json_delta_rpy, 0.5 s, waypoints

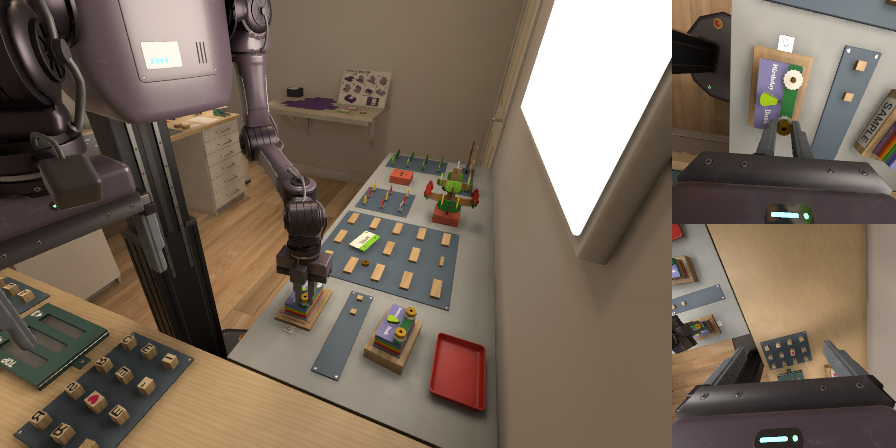R 399 -322 364, 0 0 -100, 0 -100 0, 110. L 380 28 63, 0 0 -100, 96 28 0, 20. Base. Camera 715 -398 595, -44 73 -53, 84 54 3

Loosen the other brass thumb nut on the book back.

{"right": {"position": {"x": -0.5, "y": 0.1, "z": 0.1}, "rotation": {"roll": -0.1, "pitch": -0.1, "yaw": 0.0}}, "left": {"position": {"x": -0.6, "y": 0.7, "z": 0.4}, "rotation": {"roll": -0.1, "pitch": -0.2, "yaw": 67.3}, "grip": 0.11}, "base": {"forward": 0.0, "left": 0.1, "turn_left": 0.0}}
